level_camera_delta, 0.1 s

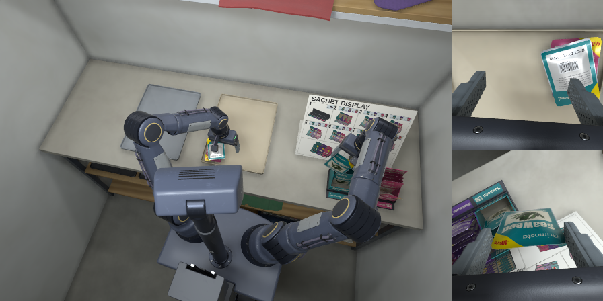R 380 1033 470, -19 98 3, -82 -17 55, 79. L -59 1180 612, 12 99 -3, -93 12 34, 92. Base. Camera 1305, -5 89 45, 100 5 0

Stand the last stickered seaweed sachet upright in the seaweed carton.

R530517488498472486498 L466513508501469509500 B500500500
